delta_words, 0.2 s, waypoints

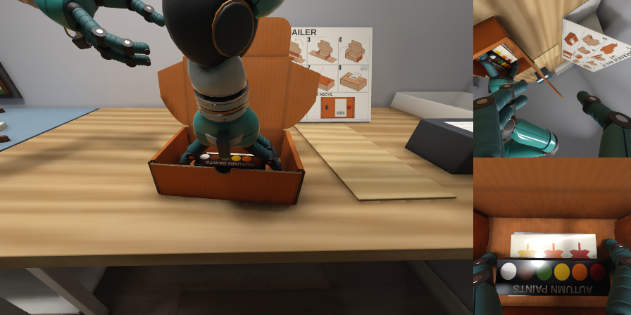R -10 190 269, 4 91 42, 100 -2 -4, 126, tips 0 -89 137, 12 83 141, -12 89 138. L -152 -24 364, 91 38 14, 11 -57 82, 76, tips 0 47 146, 12 -46 147, -12 -46 146. Base. Head 0 32. Camera 1001, 0 53 85, 100 0 0

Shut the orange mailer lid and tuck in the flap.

R right 1 down 4 tipaway 0t500506503i500495502m500490505 L right 0 tipaway 0 open 1t500500500i500500500m500500500
